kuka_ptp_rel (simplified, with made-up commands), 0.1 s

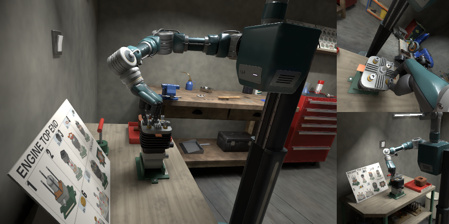R joints 88 19 -104 78 -53 85 72, 463 15 1020, 0 -1 -100, -95 32 0, 1, tips 15 36 124, 16 58 125, 7 46 63, -10 43 56, -22 42 51. Torso joints 818. Base. Camera 574 645 1265, -26 -92 -30, -97 23 12

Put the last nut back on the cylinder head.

PTP_REL {A1 0.02, A2 2.73, A3 0.11, A4 2.76, A5 0.42, A6 -5.07, A7 6.69}
GRIP(0.0)
